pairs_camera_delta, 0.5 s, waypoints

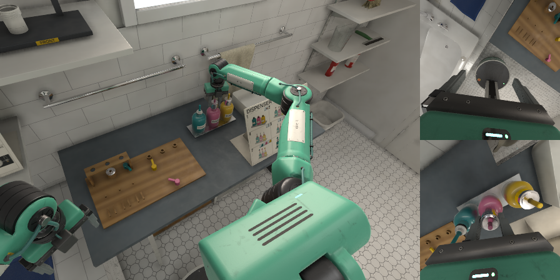R 22 -188 1180, -8 62 78, 96 -16 23, 39. L -317 240 528, -8 63 77, 54 -63 56, 110. Base. Camera 957, 8 -63 -78

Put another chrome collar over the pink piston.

R: position x=+0 y=+7 z=+8 rotation rx=-2.3 ry=+12.2 rz=+15.2 grip=-39 | L: position x=+0 y=+0 z=+0 | base forward=+0 left=+0 turn_left=+0.0
